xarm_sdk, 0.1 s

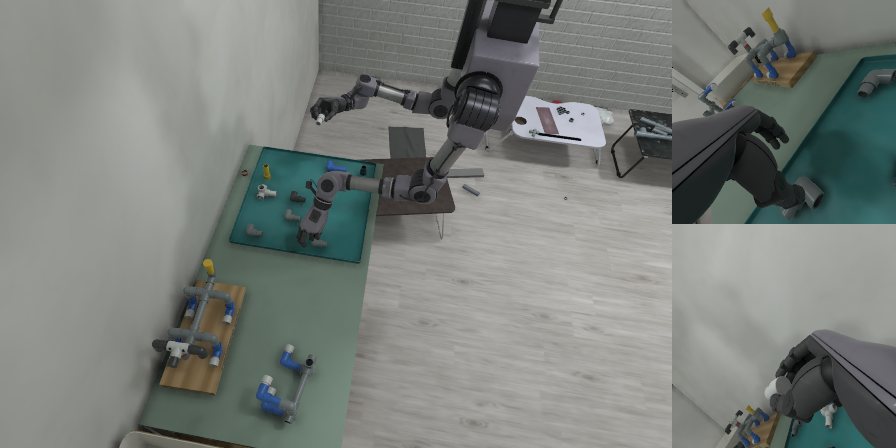R 532 -14 291, 3 100 3, 99 -4 14, 20, tips 15 27 124, 22 63 125, 5 63 125, -12 43 55, -28 40 50. L 471 373 80, 0 0 -100, -32 -95 0, 62, tips 15 -8 124, 24 -85 126, 5 -85 126, -11 -40 66, -27 -38 59. Base. Camera 197 1224 1428, 12 -56 -82, -97 -25 3
right.set_servo_cartesian([532.2, -14.3, 291.5, 79.3, -81.6, -171.4])
right.set_gripper_position(180)
right.move_thumb(14.8, 27.5, 124.0)
right.move_index(21.9, 62.8, 125.1)
right.move_middle(5.0, 62.9, 125.0)
right.move_ring(-11.8, 43.3, 55.4)
right.move_little(-27.7, 40.1, 50.4)
left.set_servo_cartesian([470.6, 372.5, 79.8, -179.9, -0.1, -18.8])
left.set_gripper_position(550)
left.move_thumb(15.1, -8.0, 124.4)
left.move_index(23.9, -84.9, 125.5)
left.move_middle(5.0, -85.3, 125.7)
left.move_ring(-11.3, -40.1, 66.0)
left.move_little(-27.1, -38.0, 59.0)
base.move(0.0, 0.0, 0.0)

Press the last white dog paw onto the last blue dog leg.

right.set_servo_cartesian([531.8, -16.2, 291.3, 79.7, -81.7, -171.8])
right.set_gripper_position(48)
right.move_thumb(16.8, 46.3, 118.2)
right.move_index(20.9, 53.5, 122.1)
right.move_middle(5.0, 53.1, 121.1)
right.move_ring(-11.6, 43.4, 55.4)
right.move_little(-27.3, 39.4, 50.9)
left.set_servo_cartesian([470.1, 370.2, 79.1, -180.0, -0.1, -18.8])
left.set_gripper_position(551)
left.move_thumb(14.9, -7.4, 124.4)
left.move_index(23.9, -85.1, 125.5)
left.move_middle(5.0, -85.5, 125.8)
left.move_ring(-11.4, -40.3, 65.9)
left.move_little(-27.4, -37.9, 59.1)
base.move(-12.2, -40.7, -5.7)
